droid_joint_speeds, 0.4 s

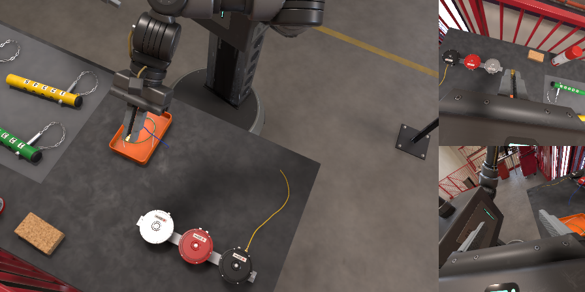R joints 84 37 -29 122 -64 42 -69, 353 -79 342, -31 88 -37, 95 26 -17, 110. L joints 142 18 -120 88 -72 8 -11, 652 214 331, 65 14 -75, 21 -98 0, 7. Torso joints 618. Base. Camera 841 525 1017, -38 -20 -90, -60 79 8

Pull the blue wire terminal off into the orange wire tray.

[0.00, 0.00, 0.00, 0.00, 0.00, 0.00, 0.00, 0.00, -0.07, -0.32, 0.09, -0.15, -0.04, 0.04, 0.17, 1.00, 0.000, 0.000, 0.000, 0.000]
